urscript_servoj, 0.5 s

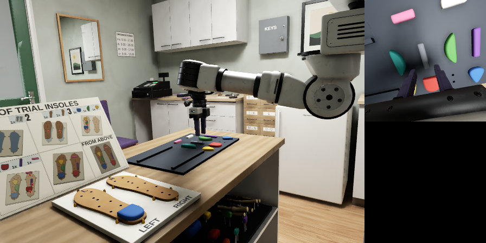R joints -17 101 99 82 78 84 -66, 777 -236 68, -1 0 -100, 4 -100 0, 40. Torso joints 604. Base. Camera 137 709 327, 61 -77 -18, -79 -61 -5
servoj([-0.2938, 1.7610, 1.7207, 1.4336, 1.3543, 1.4575, -1.1519])
rq_move(161)
set_torso([0.604])
set_base([0.000, 0.000, 0.0000])

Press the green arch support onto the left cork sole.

servoj([-0.0727, 1.7092, 1.7495, 1.1629, 1.3708, 1.4639, -1.1063])
set_base([0.000, 0.000, 0.0001])
